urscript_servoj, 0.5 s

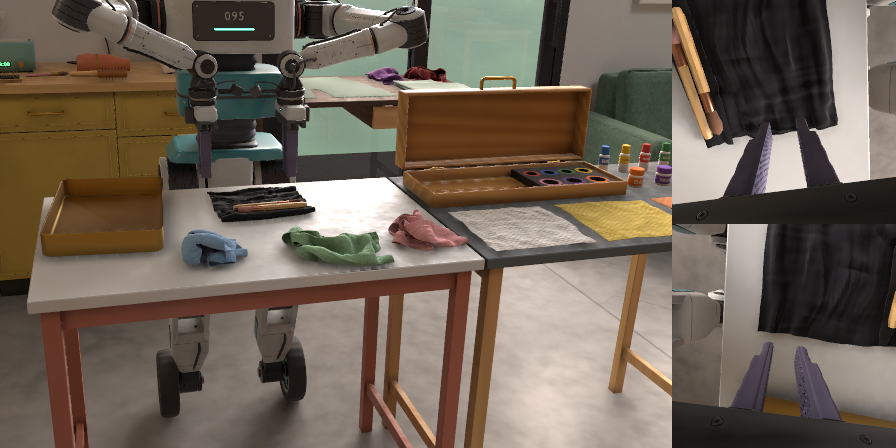R joints 102 26 -120 133 -99 65 15, 276 -96 74, 0 0 -100, 100 1 0, 27. L joints 93 33 -110 128 80 -74 7, 309 108 77, 0 0 -100, -100 -1 0, 30. Torso joints 391. Base. Camera 2111 -300 618, -90 27 -35, 27 96 3
servoj([1.7734, 0.4550, -2.0925, 2.3177, -1.7335, 1.1297, 0.2675]) # right
rq_move(201) # right
servoj([1.6193, 0.5819, -1.9204, 2.2410, 1.3960, -1.2949, 0.1193]) # left
rq_move(195) # left
set_torso([0.391])
set_base([0.000, 0.000, 0.0000])

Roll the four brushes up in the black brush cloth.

servoj([1.7249, 0.3240, -2.0925, 2.3150, -1.7929, 1.1231, 0.4192]) # right
servoj([1.5665, 0.6072, -1.9756, 2.3969, 1.2645, -1.3039, 0.2745]) # left
rq_move(201) # left
set_torso([0.386])
set_base([0.000, 0.000, 0.0002])
